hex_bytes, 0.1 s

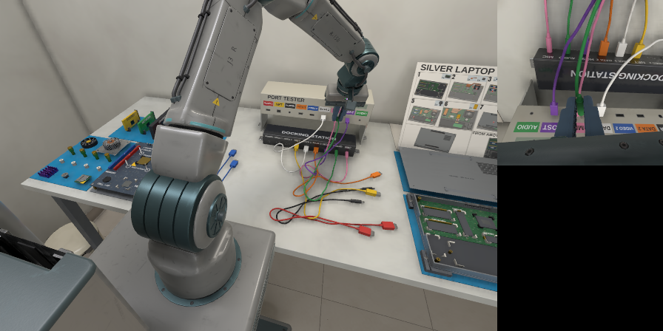R 279 405 719, 4 93 35, -99 0 12, 9. Base. Camera 550, -2 64 77, 100 3 0

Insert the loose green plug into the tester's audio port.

7F16E38498357FE87FFFF800800800
